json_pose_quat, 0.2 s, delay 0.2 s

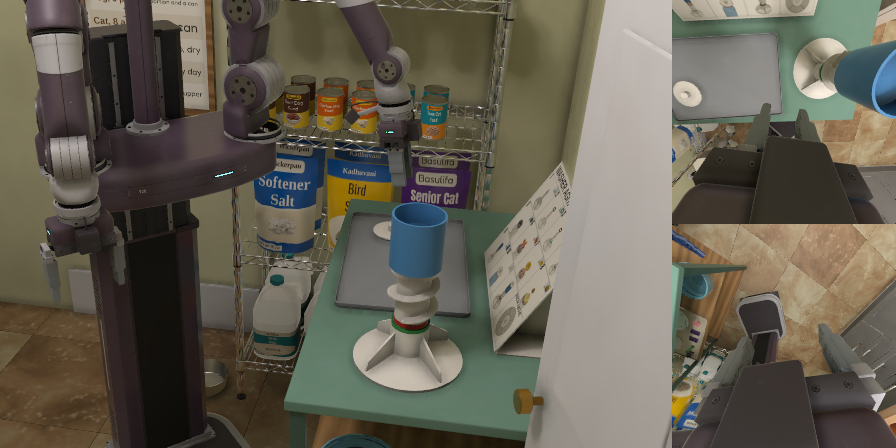R 320 -261 273, 0 0 -100, 0 -100 0, 94. L 322 383 326, 15 9 -98, 60 -80 2, 38. Base. Camera 1469 -553 968, -74 50 -46, 55 84 3
{"right": {"position": [0.320, -0.261, 0.273], "rotation": [0.001, -1.000, 0.000, 0.001], "gripper": 0.094}, "left": {"position": [0.322, 0.383, 0.326], "rotation": [0.019, -0.945, -0.314, -0.086], "gripper": 0.038}, "base": [0.000, 0.000, 0.000]}

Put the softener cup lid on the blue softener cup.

{"right": {"rotation": [0.000, -1.000, 0.000, 0.001]}, "left": {"position": [0.250, 0.438, 0.269], "rotation": [0.038, -0.891, -0.445, -0.079]}}
